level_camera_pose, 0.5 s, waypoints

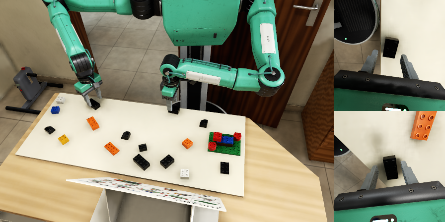R -377 818 845, 0 100 -1, -63 -1 -78, 52. L -16 820 806, 0 100 -1, -33 -1 -94, 52. Base. Camera 877, -4 73 68, 100 5 0
R406704461500600499437499422052 L496705452500600499467499406052 B500500500

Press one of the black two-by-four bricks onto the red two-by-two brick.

R404705462500600499437499422052 L496705452500600499468499405052
